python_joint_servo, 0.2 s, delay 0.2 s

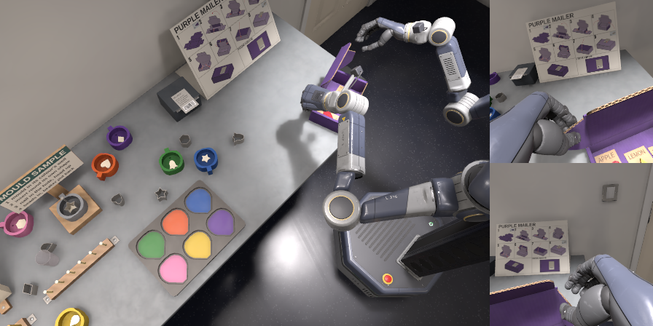R joints 9 29 -8 104 23 -71 34, 598 -125 228, 36 60 -71, 93 -30 22, 22, tips 15 28 124, 21 65 125, 4 66 125, -12 66 122, -27 68 109. L joints 43 74 -86 96 45 -63 82, 587 117 161, 12 -39 -91, -96 -29 0, 0, tips 15 -41 125, 22 -54 125, 4 -53 125, -12 -52 121, -28 -51 110. Torso joints 574. Base. Camera 279 775 1183, 28 -29 -92, -71 -70 1
right.servo_j([0.162, 0.513, -0.140, 1.812, 0.396, -1.233, 0.595])
right.gripper.move(0.022)
right.move_thumb(0.015, 0.028, 0.124)
right.move_index(0.021, 0.065, 0.125)
right.move_middle(0.004, 0.066, 0.125)
right.move_ring(-0.012, 0.066, 0.122)
right.move_little(-0.027, 0.068, 0.109)
left.servo_j([0.758, 1.293, -1.500, 1.679, 0.781, -1.100, 1.432])
left.gripper.move(0.000)
left.move_thumb(0.015, -0.041, 0.125)
left.move_index(0.022, -0.054, 0.125)
left.move_middle(0.004, -0.053, 0.125)
left.move_ring(-0.012, -0.052, 0.121)
left.move_little(-0.028, -0.051, 0.110)
torso.move(0.574)
base.move(0.000, 0.000, 0.000)

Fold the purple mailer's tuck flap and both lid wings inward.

right.servo_j([0.083, 0.616, -0.203, 1.798, 0.097, -1.475, 0.908])
right.move_little(-0.027, 0.068, 0.110)
left.servo_j([0.758, 1.293, -1.499, 1.680, 0.781, -1.101, 1.433])
left.move_thumb(0.016, -0.062, 0.116)
left.move_index(0.020, -0.045, 0.122)
left.move_middle(0.004, -0.045, 0.120)
left.move_ring(-0.012, -0.050, 0.120)
left.move_little(-0.028, -0.051, 0.109)
